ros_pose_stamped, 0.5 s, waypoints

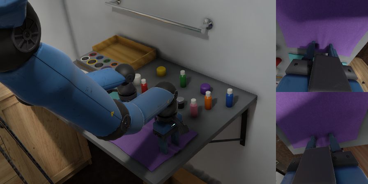R 501 26 16, 0 0 -100, 98 19 0, 47. L 464 211 16, 0 0 -100, -98 -19 -1, 46. Base. Camera 28 -691 846, 39 73 -57, 84 -54 -12
right_pose: {position: {x: 0.5009, y: 0.0260, z: 0.0157}, orientation: {x: 0.637, y: 0.771, z: 0.002, w: 0.001}}
right_gripper: {position: 0.0467}
left_pose: {position: {x: 0.4642, y: 0.2113, z: 0.0156}, orientation: {x: -0.772, y: 0.636, z: 0.000, w: 0.003}}
left_gripper: {position: 0.0457}
base: {forward: 0.0000, left: 0.0000, turn_left: 0.000}

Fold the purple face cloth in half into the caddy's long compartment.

right_pose: {position: {x: 0.5003, y: 0.0259, z: 0.0135}, orientation: {x: 0.637, y: 0.771, z: -0.001, w: -0.001}}
right_gripper: {position: 0.0301}
left_pose: {position: {x: 0.4633, y: 0.2121, z: 0.0124}, orientation: {x: -0.772, y: 0.636, z: 0.000, w: 0.001}}
left_gripper: {position: 0.0303}
